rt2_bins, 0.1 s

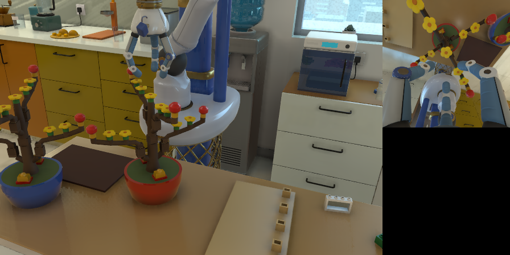R 455 138 346, -2 -1 -100, -20 -98 1, 52, tips 0 -34 146, 29 17 146, -29 17 147. Base. Camera 1198 559 585, -84 -35 -42, -39 92 1

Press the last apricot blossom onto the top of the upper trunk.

0 122 126 135 128 128 128 161 128 128 128 128 128 128 128 128 128 128 128 128
